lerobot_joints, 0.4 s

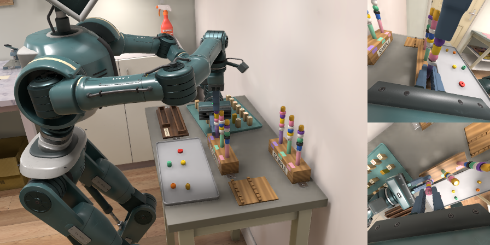R joints 95 8 -89 82 -85 93 -103, 458 33 960, 0 0 -100, -5 -100 0, 17. L joints 69 46 -97 95 -23 34 -96, 458 34 866, 4 -94 -34, -100 -4 0, 11. Torso joints 351. Base. Camera 423 -1051 1478, -6 88 -47, 100 4 -6
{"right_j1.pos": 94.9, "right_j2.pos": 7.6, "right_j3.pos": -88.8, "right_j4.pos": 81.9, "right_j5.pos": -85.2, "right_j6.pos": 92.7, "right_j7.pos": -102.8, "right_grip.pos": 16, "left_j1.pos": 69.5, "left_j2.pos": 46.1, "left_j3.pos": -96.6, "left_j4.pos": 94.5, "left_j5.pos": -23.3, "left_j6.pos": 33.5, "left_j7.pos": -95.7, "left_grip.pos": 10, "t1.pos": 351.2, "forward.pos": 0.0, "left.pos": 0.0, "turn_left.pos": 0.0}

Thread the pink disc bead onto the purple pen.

{"right_j1.pos": 95.0, "right_j2.pos": 7.6, "right_j3.pos": -88.7, "right_j4.pos": 82.0, "right_j5.pos": -85.2, "right_j6.pos": 92.8, "right_j7.pos": -102.7, "right_grip.pos": 29, "left_j1.pos": 69.5, "left_j2.pos": 46.1, "left_j3.pos": -96.6, "left_j4.pos": 94.5, "left_j5.pos": -23.3, "left_j6.pos": 33.6, "left_j7.pos": -95.7, "left_grip.pos": 0, "t1.pos": 351.2, "forward.pos": -0.1, "left.pos": -0.1, "turn_left.pos": 0.0}
